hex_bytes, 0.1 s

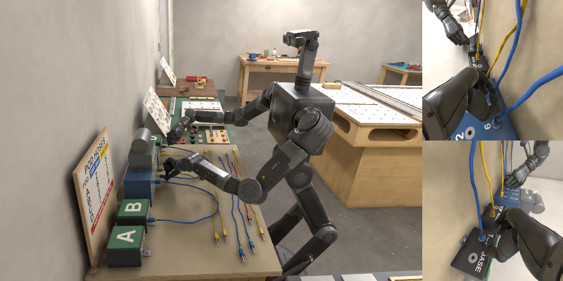R -229 715 1435, -81 57 -15, 19 1 -98, 12, tips 18 28 106, 17 66 107, 7 44 74, -10 40 66, -22 39 60. L -193 748 1129, -73 68 -5, 7 0 -100, 2, tips 18 -31 109, 19 -53 107, 6 -43 74, -10 -40 66, -21 -39 60. Base. Camera 784, 2 43 90, 100 -5 0

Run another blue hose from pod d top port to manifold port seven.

800800800800800800DFB8008008008008008008008008008008008008008008007E68118188007F9800FFF8157937A981B8657AD8008008008008007F380D80D7F3800800800
